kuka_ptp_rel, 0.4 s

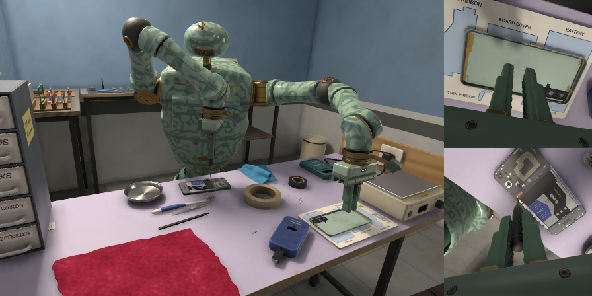R joints 153 0 -125 104 -66 66 162, 464 13 102, 1 -2 -100, 97 -25 1, 11. L joints 124 37 -121 58 -96 86 14, 703 367 54, 11 3 -99, 40 -92 2, 12. Torso joints 139. Base. Camera 1282 -34 419, -94 9 -34, 8 100 5

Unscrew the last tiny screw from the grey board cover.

R: PTP_REL {A1 -0.44, A2 -0.23, A3 -0.34, A4 0.41, A5 -0.32, A6 -0.94, A7 0.85}
R: GRIP(0.0)
L: PTP_REL {A1 0.03, A2 0.03, A3 0.00, A4 0.06, A5 -0.01, A6 -0.01, A7 0.03}
